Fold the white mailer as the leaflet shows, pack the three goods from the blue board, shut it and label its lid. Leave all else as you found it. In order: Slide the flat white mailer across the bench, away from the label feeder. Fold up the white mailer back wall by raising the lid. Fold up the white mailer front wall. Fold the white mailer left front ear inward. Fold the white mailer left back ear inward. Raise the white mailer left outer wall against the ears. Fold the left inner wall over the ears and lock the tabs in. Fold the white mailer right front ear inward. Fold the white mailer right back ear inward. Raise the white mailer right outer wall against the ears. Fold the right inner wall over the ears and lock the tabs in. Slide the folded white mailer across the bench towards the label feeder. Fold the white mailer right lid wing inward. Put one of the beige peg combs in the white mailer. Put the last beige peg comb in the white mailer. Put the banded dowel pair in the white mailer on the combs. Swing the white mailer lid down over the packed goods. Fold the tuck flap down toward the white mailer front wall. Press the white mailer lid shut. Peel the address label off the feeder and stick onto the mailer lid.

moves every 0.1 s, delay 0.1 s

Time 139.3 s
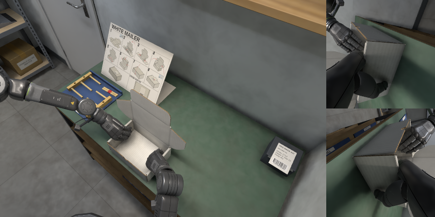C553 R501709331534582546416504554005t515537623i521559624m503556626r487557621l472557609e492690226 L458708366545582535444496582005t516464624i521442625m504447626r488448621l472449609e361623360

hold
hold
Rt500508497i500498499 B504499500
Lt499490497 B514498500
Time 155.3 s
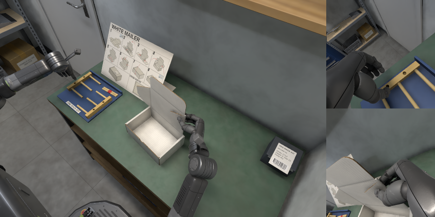C553 R520667360434526571573500568000t515540623i518555625m505555623r488557620l472555609e502699253 L380694446513599511564500423035t515478625i521428626m504428625r487428621l472426609e326658375

hold
hold
hold
Rt502525488m500488492r500498499l501498499 L502498498
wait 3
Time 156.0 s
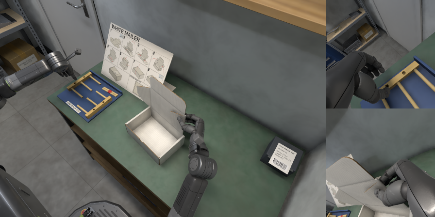C553 R520667361434526571573500568000t515539623i518554625m506555622r488556620l472554609e502699253 L380693446513599511564500423035t515478625i521428626m504428625r487428621l472426609e327658375

Rt501524489i502483492l500499500 L500520500501499500500t500496500i500504500m500503500r500502500l500503500
Rt501521490i502484492m499489493r500499500 L499540501501498500500t500494500i500507500m500505500r500504500l500505500
Rt500520492i501486494 L499541500m500505500r500504500
Rt499519492i498491496m499490494 L499525500t500495500i500507500m500505500r500504500l500505500
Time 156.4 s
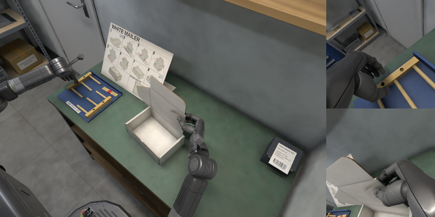C553 R520667360434526570573500568000t516539623i523554625m505555622r488556620l472554609e502699253 L380704447513598512565500424027t515474625i521433626m504431625r487430621l472429609e327660374

Rm500492495l500499500 L500511499t500495500i500507500m500505500r500504500l500505500
Lt500495500i500507500m500505500r500504500l500506500
Rm501492496 Lt500495500i500507499m500505500r500504500l500506500
Lt500500499i499502499m500505500r500504500l501506500
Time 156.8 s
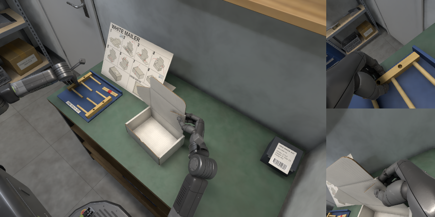C553 R520667360434526570573500568001t516539623i522555625m504555622r487556620l472554609e502699253 L380708447513598512565500424017t515470625i522439626m504437625r487435621l472435609e327663374

Lt500500499m500505500r500504500l501506500
Lm500505500r500504500l500506500
Lm500505500r500504500l500505500
L500496499t500494499i500503499m500501499r500507500
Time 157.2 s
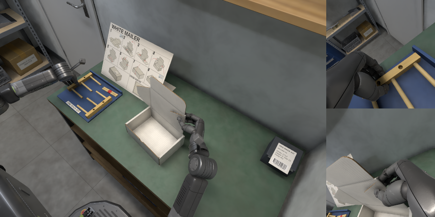C553 R520667360434526570573500568001t516539623i522555625m505555622r487556620l472554609e502699253 L380708447513598512565500424015t515471624i521440626m504443626r487440621l472443609e327663374

Rt499518493r501498499l501498499 L500487499t501483495i500508497m500503498
L500477499t502473490i500513495m501505496
L500471498t503472489i499515494m501508496r501503499
L500471498i499516494r501504498
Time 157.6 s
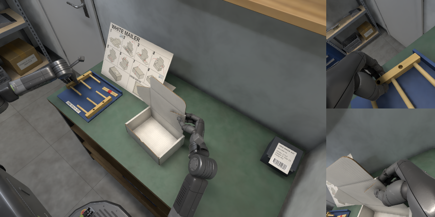C553 R520667361434526570573500568001t516539623i522555625m505555622r488556620l472554609e502699253 L380703447513598512565500424012t516468624i521441625m504443625r487445622l473445609e327661374

L500481499t502474490r501505498
L500491499r500504499
Lr500503499
hold
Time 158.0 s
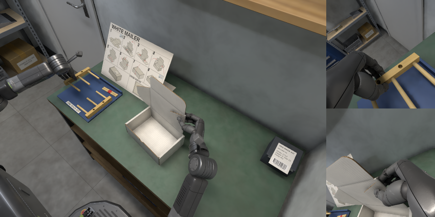C553 R520667361434526570573500568001t516539623i522555625m505555622r488556620l472553609e502699253 L380697447513598512565500424011t516468624i521441625m505443625r488446622l473445609e327660375

hold
L507495499503511500500
L514492500505521500500
L518490501507527500500
L519490501507528500500
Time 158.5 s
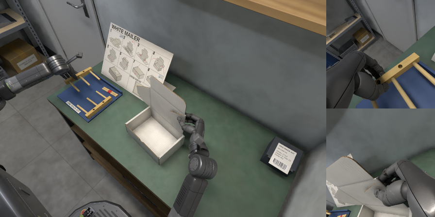C553 R520667361434526570573500568001t516539623i522555625m505555622r488556620l472553609e502699253 L384695447515598513551504414011t516468624i521441625m505443625r487446621l473445609e324659373

Rl502499500 L519490500507529500500
L519490500507528500500e486490494
L521490498507528500500e489492495
L521488497507528500500
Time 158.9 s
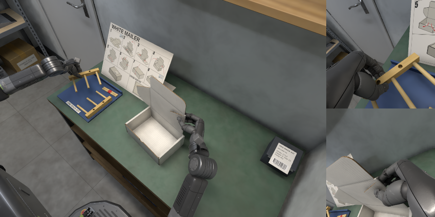C553 R520667360434526570573500568001t516539623i522555625m505555622r488556620l473554609e502699253 L390693448520597515518512402011t516468624i521441625m505443625r487446621l473445609e320657371

L523488495507528500500
L524487493508528500500
L527487489507528500500
L530486485507528500500
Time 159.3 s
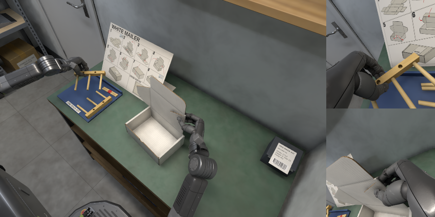C553 R520667360434526570573500568001t516539623i522555625m505555622r488556620l473554609e502699253 L400689447525595516481521404011t516468624i521441625m505443625r487446621l473445609e318655370

L532485483507528500500
L534485481507528500500
L537486477507528500500t500474490r501504498
L542487471506526500500
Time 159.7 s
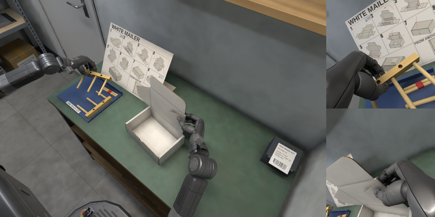C553 R520667360434526570573500568001t516539623i522555625m505555622r488556620l473554609e502699253 L412683440531594514446529421011t516468624i521441625m505443625r487446621l473445609e319655371

L546490463505519500500e518504509
L548493457503511500500e520504509
L548497453502506500500
L548498453501504500500
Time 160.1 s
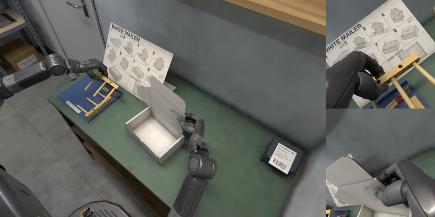C553 R520667361434526570573500568001t516539623i522555625m505555622r488556620l473554609e502699253 L430680427534593512427534441011t516468624i521441625m505443625r488446621l473445609e326657375

L548498453500503500500
L548497452500503500500
L548497452501503500500
L548498452501503499500e544510507
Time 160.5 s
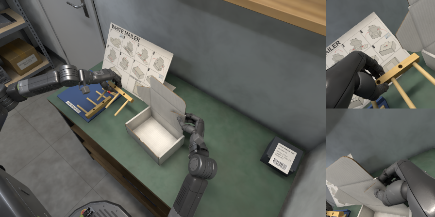C553 R520667361434526570573500568001t516539623i522555625m505555622r488556620l473554609e502699253 L452679406534593511424534445011t516468624i521441625m505443625r488446621l473445609e343663379

L548498452501503499500e547508505
L547498453501503500500
L549499456
Rr500497499l500499499 L549501460500502500500
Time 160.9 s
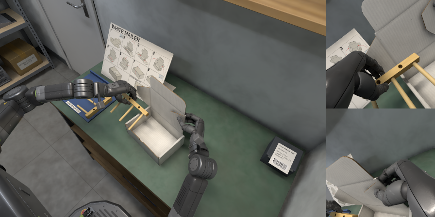C553 R520667361434526570573500568001t516539623i522555625m505555622r488556620l473554609e502699253 L469679390535593511422536449011t516468624i521441625m505443625r488446621l473445609e357665380

L550502466
L548506472e551503490
L535519482
L520532491
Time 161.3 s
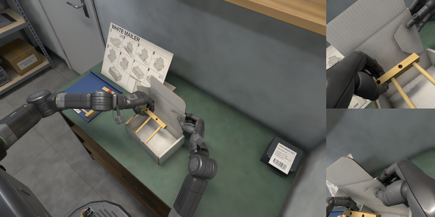C553 R520667360434526570573500568001t516539623i522555625m505555622r488555620l473553608e502699253 L489680376535593510421535450011t516468624i521441625m505443625r488446621l473445609e379668377

Rt499519492m500490495r500497498 L507542498
L501544501500500500500
L499539501499500501500
L499531501497500503500
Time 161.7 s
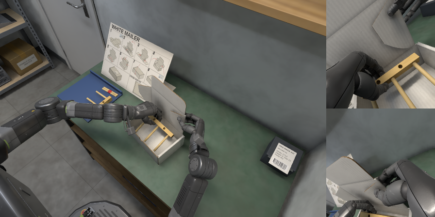C553 R520667360434526571573500568001t516539623i522555625m505555622r488555619l473553608e502699253 L494696374535593510421535450011t516468624i521441625m505443625r488446621l473445609e382676374

L499526500495500505500e502503497
L499522500495500506500e504500499
L499513500497500504500e503500499
L499506500e502501499
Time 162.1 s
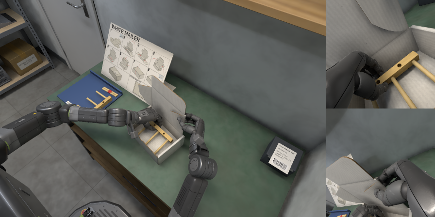C553 R520667360434526571573500568001t516539623i522555625m505555622r488555619l473553608e502699253 L494707374530595505419528448011t516468624i521440626m505443625r488446621l473445609e382678372

Lt499476491i499518493
hold
hold
L499500500501500499500t499488496i501509497m500504498r500502499
L498499499502500497500t501500500i501500500m500501500r500501500
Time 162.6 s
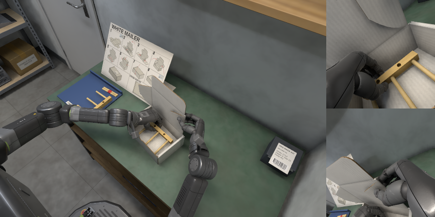C553 R520667360434526571573500568001t516539623i522555625m505555622r488555619l473553608e502699253 L494708374528596504419526448011t516467624i520440626m505443625r488446621l473445609e383679372

L498498499503500497500t500501500i500499500m500499500r500499500l500499500
L498495498503500497500t500502500i500499500m500498500r500498500l500498500
L497486498t499502500i500498500r500497500l500497500
L496475496501500498500t499502500i500498500m500497500r500497500l500496500
